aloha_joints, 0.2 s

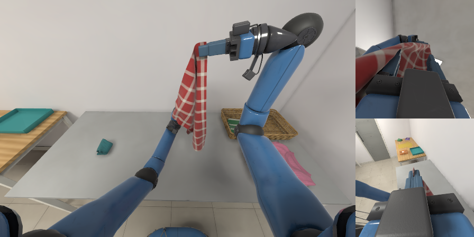R joints 11 70 111 86 -102 -4, 513 -76 1515, 25 95 -21, 97 -23 9, 2. L joints -19 37 58 156 -83 -16, 596 -52 1263, -10 -39 92, -1 92 39, 66. Torso joints 668. Base. Head 0 42. Camera 114 0 1601, 74 0 -67, 0 -100 0
[-0.325, 0.649, 1.018, 2.730, -1.456, -0.276, 0.70, 0.186, 1.225, 1.937, 1.508, -1.782, -0.069, 0.02, 0.668, 0.000, 0.000, 0.000, 0.000, 0.734]

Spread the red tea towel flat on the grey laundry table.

[-0.325, 0.649, 1.018, 2.730, -1.456, -0.276, 0.70, 0.186, 1.225, 1.937, 1.508, -1.781, -0.070, 0.00, 0.668, 0.000, 0.000, 0.000, 0.000, 0.736]
